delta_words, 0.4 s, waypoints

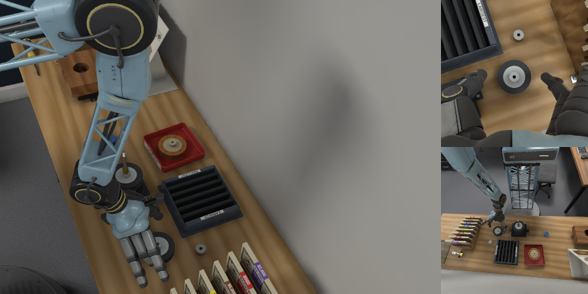R -65 1078 657, 50 86 5, 8 1 -100, 114, tips 0 -70 176, 30 125 157, 0 67 178, -30 123 159. Camera 1944, 7 74 67, 100 -9 0

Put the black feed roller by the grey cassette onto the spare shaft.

R down 4 tipaway 0 open 1t500499500i500500500m500500500r500503498
